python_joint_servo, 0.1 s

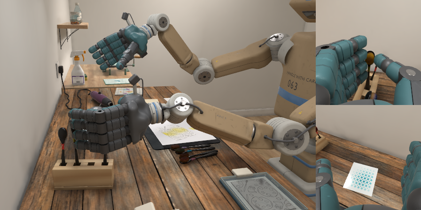R joints 65 29 79 39 -79 86, 837 -203 273, 78 32 -53, 38 -92 1, 156, tips 0 -97 180, 43 93 184, 14 93 184, -14 93 184, -43 93 184. L joints 57 8 61 -30 -31 133, 937 196 168, 99 12 -8, 12 -99 7, 13, tips 0 26 180, 43 -13 184, 14 -13 184, -14 -13 184, -43 -13 184. Torso joints 331. Camera 904 857 433, -23 -92 -30, -97 23 3
right.servo_j([1.141, 0.508, 1.382, 0.677, -1.376, 1.501])
right.gripper.move(0.156)
right.move_thumb(0.000, -0.097, 0.180)
right.move_index(0.043, 0.093, 0.184)
right.move_middle(0.014, 0.093, 0.184)
right.move_ring(-0.014, 0.093, 0.184)
right.move_little(-0.043, 0.093, 0.184)
left.servo_j([0.996, 0.134, 1.061, -0.518, -0.542, 2.314])
left.gripper.move(0.013)
left.move_thumb(0.000, 0.026, 0.180)
left.move_index(0.043, -0.013, 0.184)
left.move_middle(0.014, -0.013, 0.184)
left.move_ring(-0.014, -0.013, 0.184)
left.move_little(-0.043, -0.013, 0.184)
torso.move(0.331)

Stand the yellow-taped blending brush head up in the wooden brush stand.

right.move_index(0.043, 0.093, 0.183)
right.move_middle(0.014, 0.093, 0.183)
right.move_ring(-0.014, 0.093, 0.183)
right.move_little(-0.043, 0.093, 0.183)
left.servo_j([0.984, 0.128, 1.036, -0.559, -0.512, 2.353])
left.gripper.move(0.000)
left.move_thumb(0.000, 0.018, 0.178)
left.move_index(0.043, -0.009, 0.182)
left.move_middle(0.014, -0.010, 0.182)
left.move_ring(-0.014, -0.009, 0.182)
left.move_little(-0.043, -0.009, 0.182)
